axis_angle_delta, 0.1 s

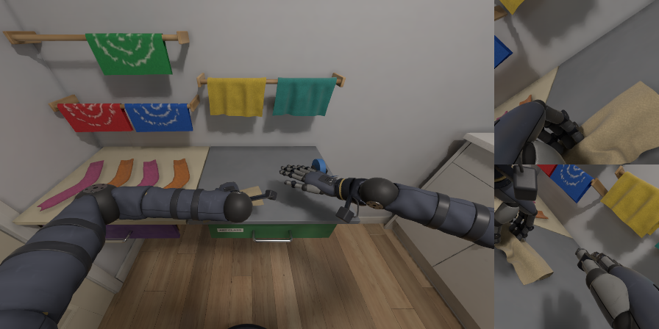R 508 -182 882, 28 25 -93, 69 62 37, 30, tips 55 104 75, 26 144 97, 4 154 102, -17 145 98, -40 123 86. L 522 53 826, 22 7 -97, -93 -30 -23, 36, tips 15 -21 124, 21 -72 126, 4 -73 125, -12 -73 121, -28 -75 109. Base. Head 0 39. Camera 136 0 1318, 78 0 -63, 0 -100 0

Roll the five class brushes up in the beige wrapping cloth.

right position: 0.0 0.0 0.0; gripper: 3.0; thumb: 0.0 0.0 0.1; index: 0.0 0.0 0.0; middle: 0.0 -0.1 0.1; ring: 0.0 0.0 0.0; little: 0.0 -0.1 0.1
left position: -1.2 0.1 0.0; rotation: 0.00 0.00 -1.00 5.5; gripper: 3.7; thumb: 0.0 0.0 0.0; index: 0.0 0.0 0.0; ring: 0.0 0.0 0.0; little: 0.0 0.0 0.0
base: 0.0 0.0 0.0
